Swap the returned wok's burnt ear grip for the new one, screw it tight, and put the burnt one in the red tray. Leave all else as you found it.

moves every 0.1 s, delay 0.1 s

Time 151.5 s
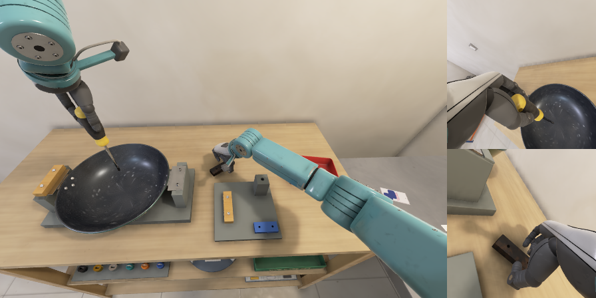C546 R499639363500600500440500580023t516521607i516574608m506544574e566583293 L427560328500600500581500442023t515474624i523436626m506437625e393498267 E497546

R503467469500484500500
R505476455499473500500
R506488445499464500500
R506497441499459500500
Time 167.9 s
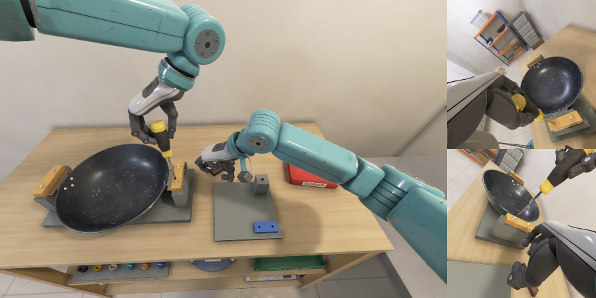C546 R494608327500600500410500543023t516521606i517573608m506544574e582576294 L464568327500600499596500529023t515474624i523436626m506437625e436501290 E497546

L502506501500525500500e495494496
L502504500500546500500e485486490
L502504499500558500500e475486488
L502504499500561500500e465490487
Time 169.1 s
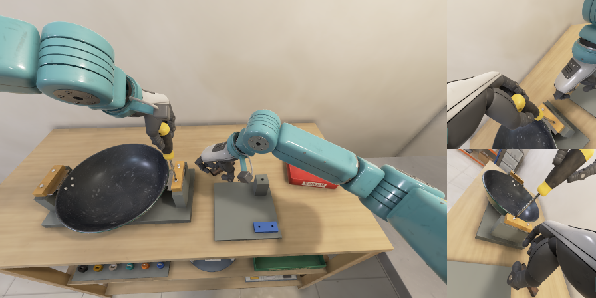C546 R494608327500600500410500543023t516521606i517573608m506544574e582576295 L466569326499600500480500402023t515474624i524437626m506438625e395503273 E497546

L499504500500544500500
L499504500500543500500e486529502
L499504501500542499500e490542510
Re501500500 L499504501499543500500e497549517
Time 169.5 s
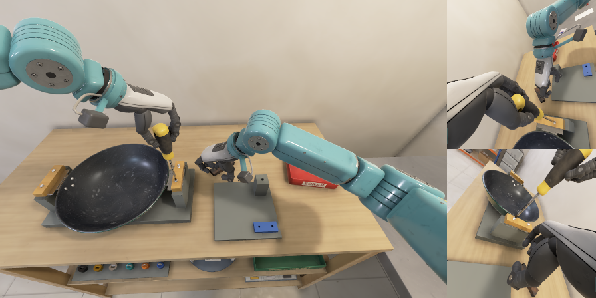C546 R494608328500600500410500543023t516521606i517573608m506544574e582576295 L466569326499600501425500434023t515474624i524437626m506437625e387512271 E497546

L498503501499549500500e508547523
L499503500500553500500
L500499500500535499500
L501496500500509499500
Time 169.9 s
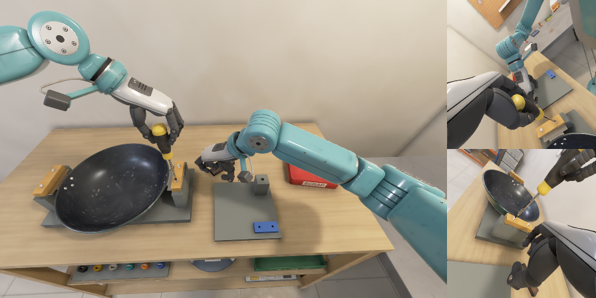C546 R494607327500600500410500543023t516521606i517573608m506544574e582576295 L465569326500600501400500496023t515474624i524437626m506437625e390529280 E497546

L500495500500479500500
L499497499500458500500
L499499499500450500500t503479494m499508497e482481479
L500499500500452499500
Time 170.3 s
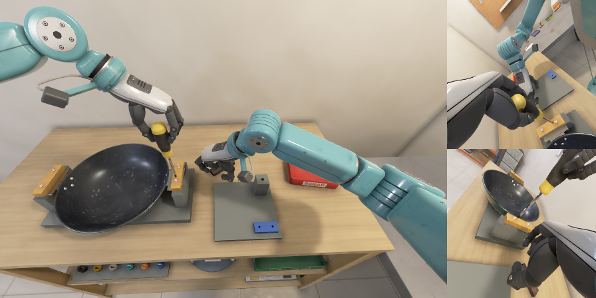C546 R494607327500600500410500543023t516521606i517573608m506544574e582576294 L465568326499600500403500477023t515475624i524437626m506437625e387528277 E497546

L501499500500453499500
L500500500500452499500
L500499501500452500500e513474504
L500499501500449500500
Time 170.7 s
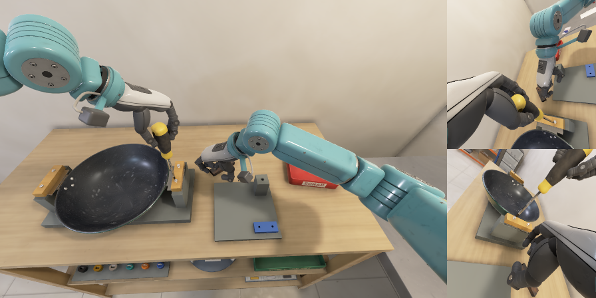C546 R494608327500600500410500543023t516521606i517573608m506544574e582576294 L465568326499600500440500420023t515475624i524437626m505437625e386520273 E497546

L500499501500444500500e535474520
L501499501500440500500
L500499501500439500500e553479526
L500500501500439500500
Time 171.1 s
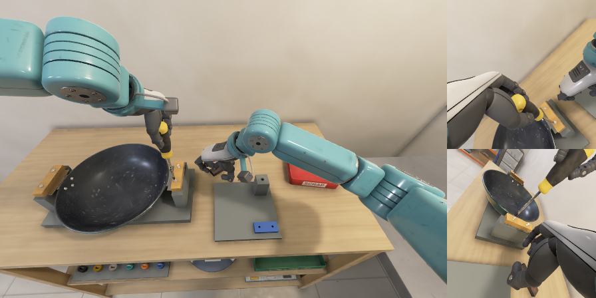C546 R494608327500600500410500543023t516521606i517573608m506544574e582576295 L465568326500600500514500401023t515475624i524437626m505437625e399509280 E497546

L500500500500439500500e555485518
L500501499500439501500e557478509
L499500499500439501500e551484506
L499499499500440500500e543494506
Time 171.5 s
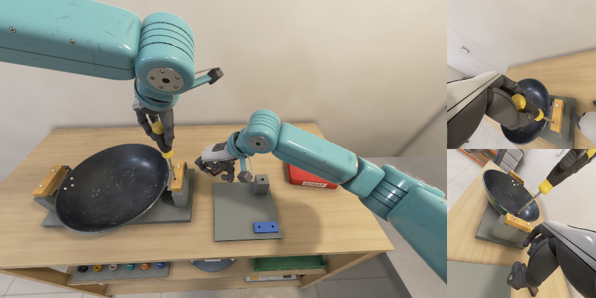C546 R494608327500600500410500543023t516521606i517573608m506544574e582576294 L465568326500600500585500448023t515475624i524437626m505437625e421502288 E497546

L499500500500440500500e534503507
L500500500500455500500
L501500500500479500500
hold
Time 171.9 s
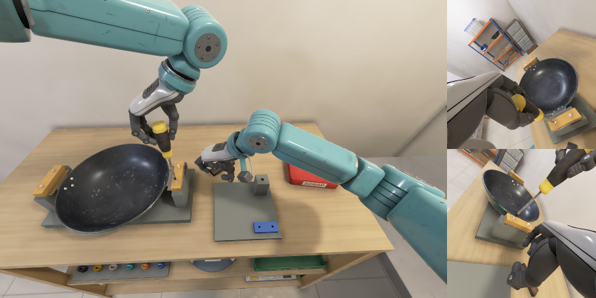C546 R494608327500600500410500543023t516521606i517573608m506544574e582576294 L464568326500600500598500520023t515475624i524436626m505437625e435502290 E497546

hold
hold
L500504500500501500500
L499508500500506500500
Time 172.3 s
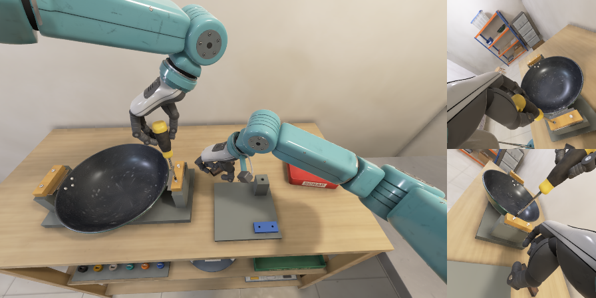C546 R494608327500600500410500543023t516521606i517573608m506544574e582576294 L465568326500600500596500529023t515475624i524437626m505437625e435502291 E497546

L499506501500525500500
L501504501500546500500e484488491
L501504500499558500500t504478494e475486488
L501503500499561500500e466489486
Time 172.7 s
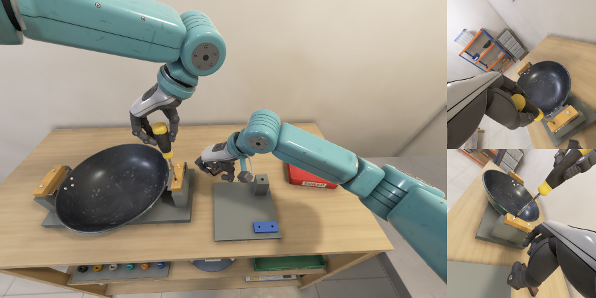C546 R494608327500600500410500543023t516521606i517573608m506544574e582576295 L464569326500600500600500496023t515474624i524436626m505438625e432500289 E497546

L501503500500562500500
L501503499500562500500
L501503498499562500500e446508481
L501503499499562500500
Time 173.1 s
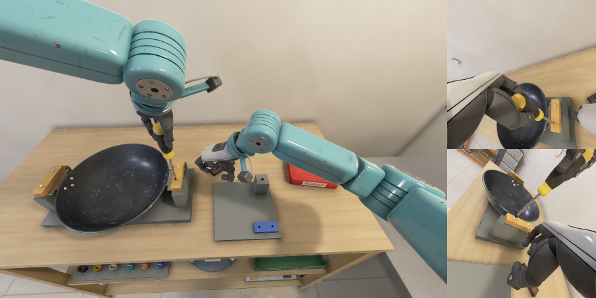C546 R494607327500600500410500543023t516521606i517573608m506544574e582576295 L465569326500600500561500420023t516474624i524436626m505438625e415497283 E497546

L500503499500560500500e447520478
L499503499500557500500
L499503499500552500500t502477493i498513495
L500503500500547499500
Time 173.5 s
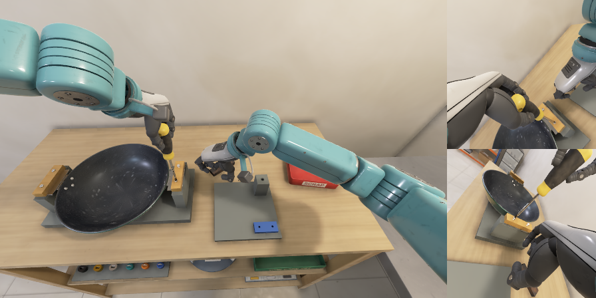C546 R494608328500600500410500543023t516521606i517573608m506544574e582576294 L465569326499600500490500401023t516474624i524436626m505438625e395505274 E497546

L500503500500544499500
L500503500500542500500t502475493i498514496m500508497
L499503501501542500500t503475492m500509496e493536509
Re500501500 L500503501500544500500e498548516
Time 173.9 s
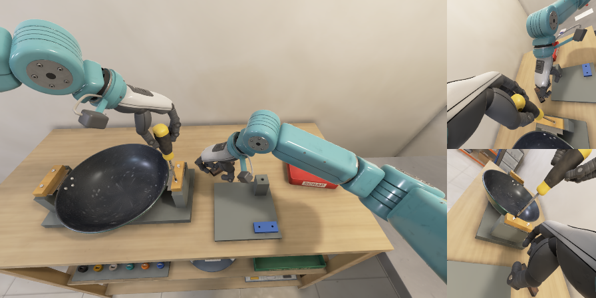C546 R494608328500600500410500543023t516521606i517573608m506544574e582576295 L466570326499600500430500429022t516474624i525436625m505438625e387514272 E497546

L499503500499550500500t503476493m500509497e509547523
L499502500499553499500t502477493
L500499500500534499500t502478494i497513496m500508497
L500496500500507499500t502479494
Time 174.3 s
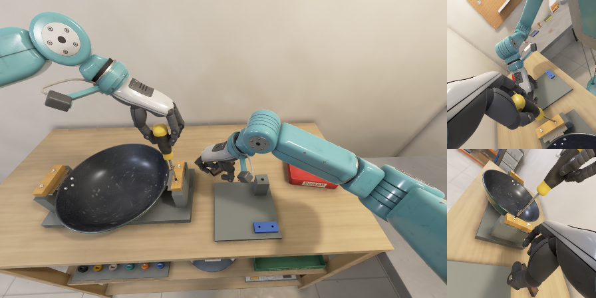C546 R494608328500600500410500543023t516521606i517573608m506544574e582576294 L465569326500600500400500497022t515474624i525436626m505437626e390530280 E497546

L500495499500477500500t503480495i497512496m500508497
L499497500500457501500t503481495m500507497
L500499500500450500500e483479479
L500499500500450499500t502482495
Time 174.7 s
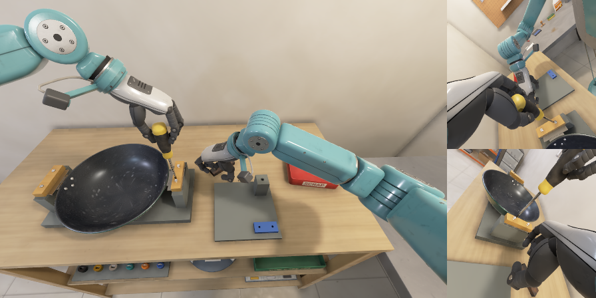C546 R494608327500600500410500543023t516521606i517573608m506544574e582576294 L465568326499600500403499475023t516474625i524436626m505437626e387529277 E497546

L500499500500451499500
L500499501500452499500
L501499501500451500500e515476507
L501499501500447500500
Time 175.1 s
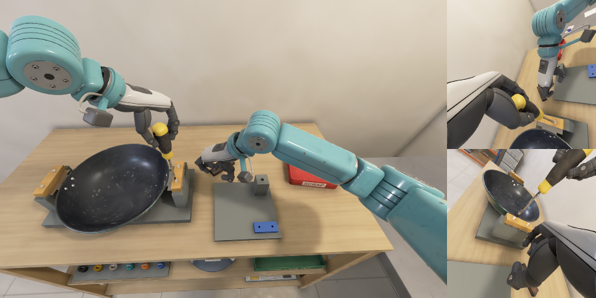C546 R494608328500600500410500543023t516521606i517573608m506544574e582577294 L465569326499600500442500418023t516474625i524436626m505437626e386520273 E497546

L500499501501443500500
L499499502501440500500e545478525
L499500501500439500500
L500500501500439500500e552486523
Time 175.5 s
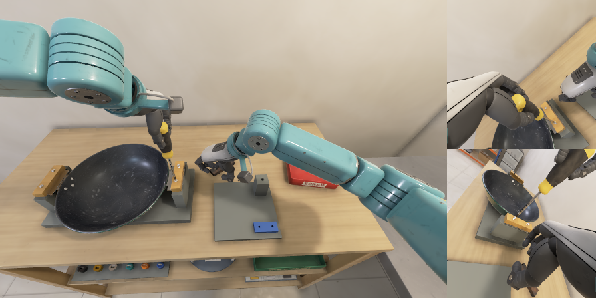C546 R494608327500600500410500543023t516521606i517573608m506544574e582576294 L465568326500600500518500402023t516474625i524436626m505437626e399510281 E497546

L500501500499439500500e556479515
L499500499499439501500t501481494e558471505
L499499499500439501500e552480503
L499499499500440500500
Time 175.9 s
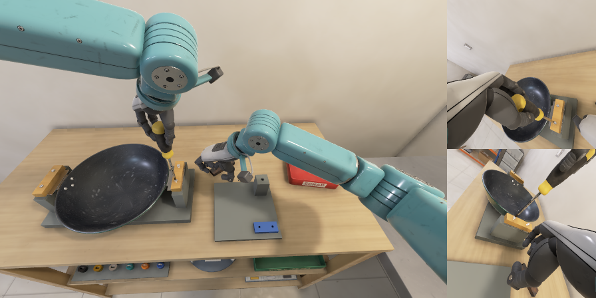C546 R494608327500600500410500543023t516521606i517573608m506544574e582576294 L465568326500600499588500452023t516474625i524436626m505437626e422501288 E497546

L499500500500442500500t502478494i498513496m500508497e530506508
L499500500500460500500t503476493i498514495m500509496
L500499500500483501500t503475493
L500500499500497500500t503477493
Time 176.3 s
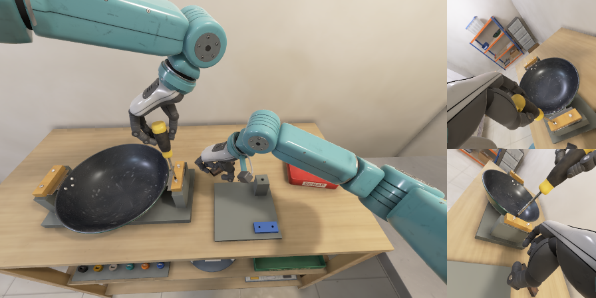C546 R494608327500600500410500543023t516521606i517573608m506544574e582576294 L464568326500600499596500526023t515474624i524436626m505437626e435502290 E497546

hold
Lt503478494i498513496m500508497
hold
L501500500t502479494
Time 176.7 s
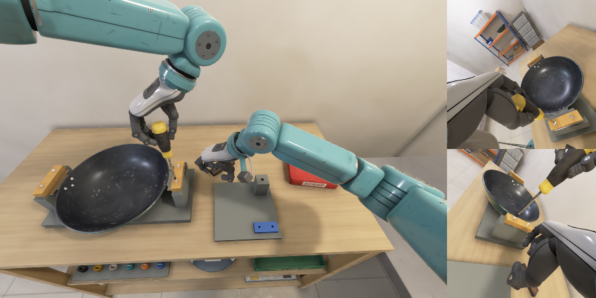C546 R494608327500600500410500543023t516521606i517573608m506544574e582576294 L464568326500600499596500529023t515474624i524436626m506437626e435502291 E497546

L501502500t502480494
L501505500500501500500t502480495i498512496m500507497
L501507500500510500500t502481495
L501505500500532500500
L500504500500551500500e481487490
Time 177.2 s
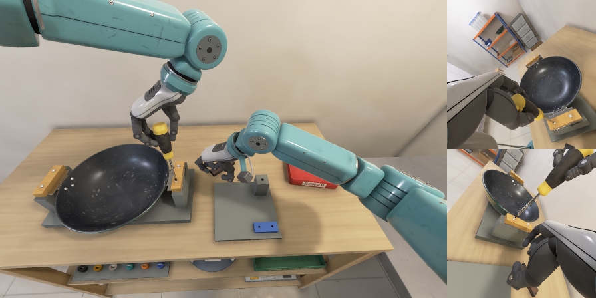C546 R494608328500600500410500543023t516521606i517573608m506544574e582576294 L464569326500600500596500527023t515474625i525436625m506437625e435502291 E497546

L500504500500559500500t503480494e472485486
L501503500500561500500
L501503499499562500500
L500503499499562500500t503476493i497514496m500509497e449503483
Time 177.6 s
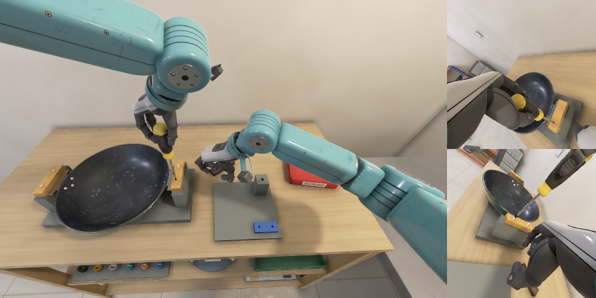C546 R494608327500600500410500543023t516521606i517573608m506544574e582576295 L465569326500600500586500448023t515475624i525437625m506437625e424497286 E497546

L500503499500562500500t503474492i497514495
L500503499500561500500
L500503499500559500500t503476493e449522478
L500503499500556500500
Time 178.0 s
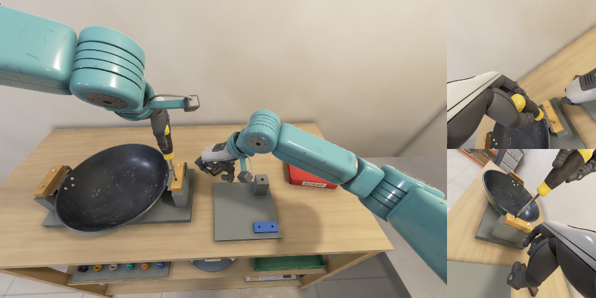C546 R494608328500600500410500543023t516521606i517573608m506544574e582577295 L465570326500600500525500403022t515474624i524437625m506437625e402501278 E497546

L500503499500550500500
L499503500500545500500
L499503500500543499500t503478494i498513496m500508497
L500503500500543499500e489531504
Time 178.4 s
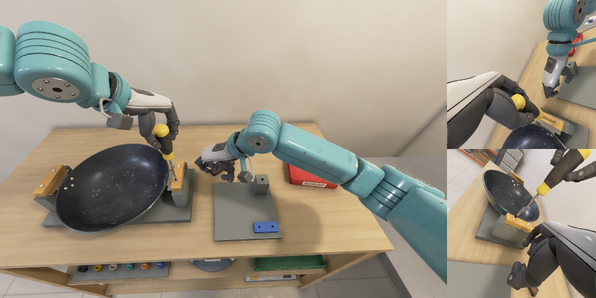C546 R494608328500600500410500543023t516521606i517573608m506544574e582576295 L466570326499600500451500413023t515475624i524437625m506438625e389510271 E497546

L500503501500543500500e494541512
Re500501500 L499503501500545500500e502548519
L499503500499552500500t503479494
L499501499499549499500i497512496m500507497
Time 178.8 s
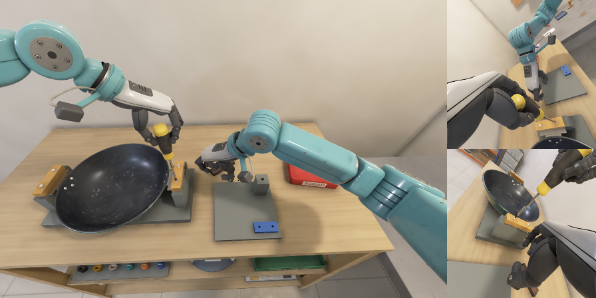C546 R494607327500600500410500543023t516521606i517573608m506544574e582576294 L466569326499600501406500465023t515475624i525437625m506438625e386524275 E497546

L501498499
L500495500500498500500
L500495500500470501500
L499498500500453500500
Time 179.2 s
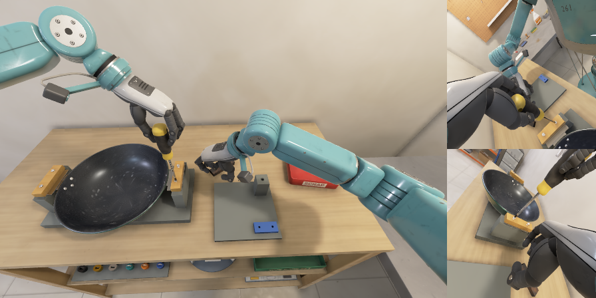C546 R494608327500600500410500543023t516521606i517573608m506544574e582576294 L466568325500600500400500502023t516475624i524436625m507437625e391530280 E497546

L500499500501449499500t502478494i498513496m499508497
L500499500500451499500
L500499500500452499500
L500500501500451500500e510476502
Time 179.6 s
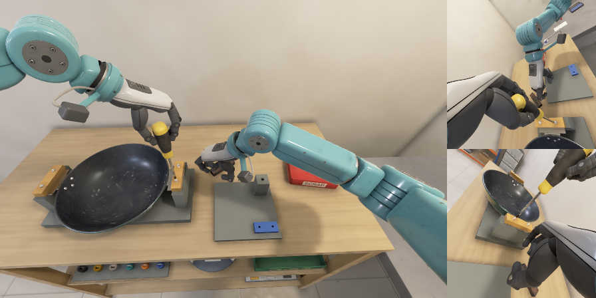C546 R494607327500600500410500543023t516521606i517573608m506544574e582576294 L466568326499600501416500445023t516475624i524436626m506438625e385523273 E497546

L500500501500450500500
L500499501500446500500e530474517
L500499501500442499500
L500499501501440500500t502480494m500507497
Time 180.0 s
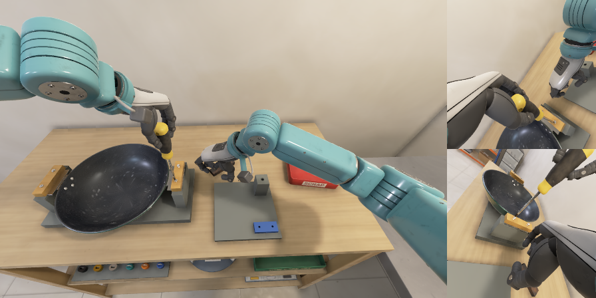C546 R494608327500600500410500543023t516521606i517573608m506544574e582577294 L465568326499600500482499402023t516474624i523436626m506437626e392514277 E497546

L500499501500439500500e553484526
L500500501500439500500e556483521
L499501500499439501500e557475511
L499500499499439501500e557473504
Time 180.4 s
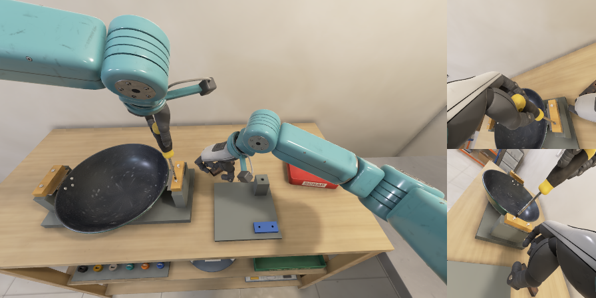C546 R494608327500600500410500543023t516521606i517573608m506544574e582576294 L465568326500600500564500423023t516474624i523436626m506437626e412506287 E497546

L499498500500439500500e549485504
L499499500501440500500
L499501499500446500500e527508508
L499501499500467501500
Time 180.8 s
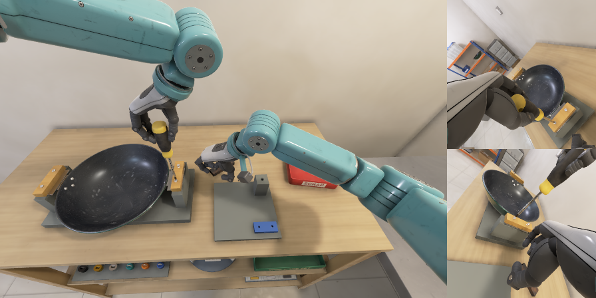C546 R494608328500600500410500543023t516521606i517573608m506544574e582577294 L464568326500600500600500500023t516474624i523436626m506437625e432501290 E497546

L500499500
L500499499500499500500
L500500500
hold
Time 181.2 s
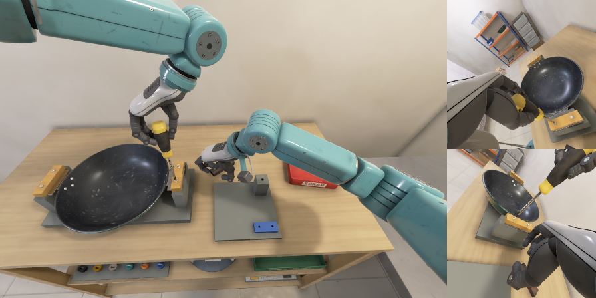C546 R494608327500600500410500543023t516521606i517573608m506544574e582576294 L464568326499600500596501529023t516474624i523436626m506437625e436502291 E497546

L501503500
L501506500500501500500
L501506500500516500500t501479494
L501504501500539500500
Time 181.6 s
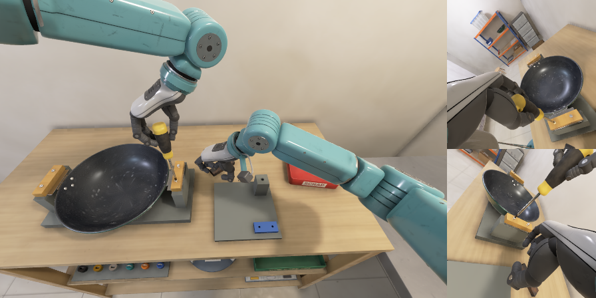C546 R494608327500600500410500543023t516521606i517573608m506544574e582576294 L464569326500600500596500529023t516474624i523436626m506437625e436502291 E497546

L501504500500555500500e477487489
L500503500500560500500t502478494m500508497e468487486
L501503499499562500500
L501503500499562500500e453497484
